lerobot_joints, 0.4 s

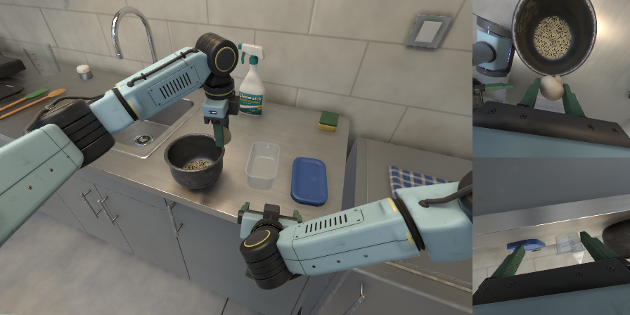R joints 83 -6 -126 97 -161 78 -57, 455 87 33, 83 15 -54, -18 98 0, 110. L joints 69 34 -56 77 66 -104 -46, 550 258 151, 4 0 -100, 98 17 4, 42. Torso joints 387. Camera 99 32 517, 69 29 -66, 38 -92 0
{"right_j1.pos": 82.9, "right_j2.pos": -5.7, "right_j3.pos": -126.3, "right_j4.pos": 96.7, "right_j5.pos": -161.1, "right_j6.pos": 78.3, "right_j7.pos": -57.1, "right_grip.pos": 100, "left_j1.pos": 68.5, "left_j2.pos": 34.0, "left_j3.pos": -55.8, "left_j4.pos": 76.7, "left_j5.pos": 65.9, "left_j6.pos": -104.0, "left_j7.pos": -46.2, "left_grip.pos": 38, "t1.pos": 386.8}

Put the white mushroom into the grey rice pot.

{"right_j1.pos": 82.9, "right_j2.pos": -5.7, "right_j3.pos": -126.4, "right_j4.pos": 96.6, "right_j5.pos": -161.2, "right_j6.pos": 78.2, "right_j7.pos": -57.1, "right_grip.pos": 100, "left_j1.pos": 65.7, "left_j2.pos": 43.2, "left_j3.pos": -54.4, "left_j4.pos": 79.4, "left_j5.pos": 68.9, "left_j6.pos": -104.2, "left_j7.pos": -52.1, "left_grip.pos": 36, "t1.pos": 387.1}
